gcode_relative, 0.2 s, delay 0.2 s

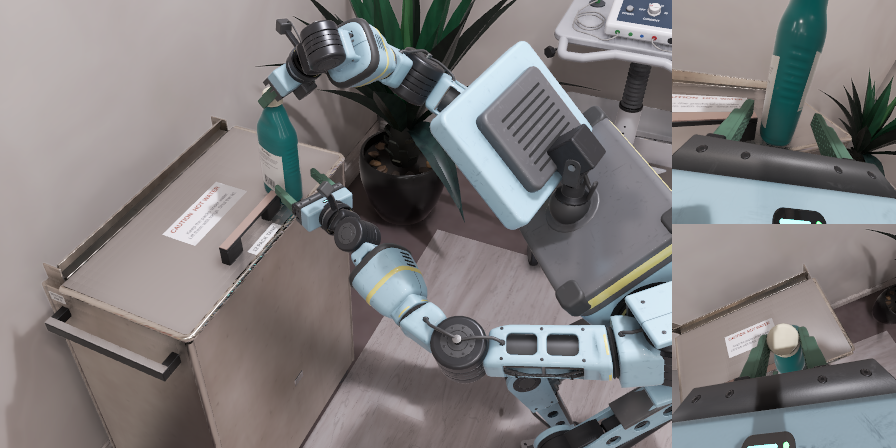R 653 -390 1089, 45 -52 -73, -76 -65 0, 40. L 626 -333 906, 43 -90 5, -90 -43 0, 80. Camera 731 914 1858, -11 -75 -65, -98 18 -5

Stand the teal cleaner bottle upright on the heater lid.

T1 G91 G1 X-2.5 Y3.3 Z5.6 A0.0 B0.0 C0.0 S30.3
